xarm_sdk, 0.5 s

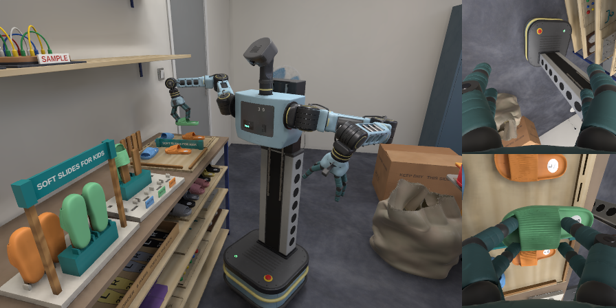R 84 -627 178, -14 21 -97, -54 80 25, 50, tips 19 -32 131, 19 34 131, -19 33 131, -19 -33 131. L 241 412 138, -13 -37 -92, 6 -93 36, 112, tips 19 66 131, 19 -66 131, -19 -66 131, -19 66 131. Base. Camera 1074 782 594, -66 -66 -37, -70 71 -2
right.set_servo_cartesian([83.5, -626.7, 178.5, 165.2, 0.1, -146.3])
right.set_gripper_position(380)
right.move_thumb(18.6, -32.4, 130.6)
right.move_index(18.6, 33.8, 130.8)
right.move_middle(-18.6, 33.4, 130.6)
right.move_ring(-18.6, -33.0, 130.9)
left.set_servo_cartesian([241.4, 412.4, 138.2, 158.6, 8.5, 0.6])
left.set_gripper_position(850)
left.move_thumb(18.6, 66.1, 131.0)
left.move_index(18.6, -66.1, 131.0)
left.move_middle(-18.6, -66.1, 131.0)
left.move_ring(-18.6, 66.1, 131.0)
base.move(0.0, 0.0, 0.0)

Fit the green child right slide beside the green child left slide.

right.set_servo_cartesian([84.7, -627.4, 177.9, 165.2, 0.1, -146.4])
right.set_gripper_position(264)
right.move_thumb(18.6, -30.6, 130.1)
right.move_index(18.6, 31.0, 130.5)
right.move_middle(-18.6, 30.5, 130.3)
right.move_ring(-18.6, -30.4, 129.9)
left.set_servo_cartesian([242.5, 411.8, 138.1, 158.7, 8.6, 0.6])
base.move(-16.5, 17.0, 5.4)
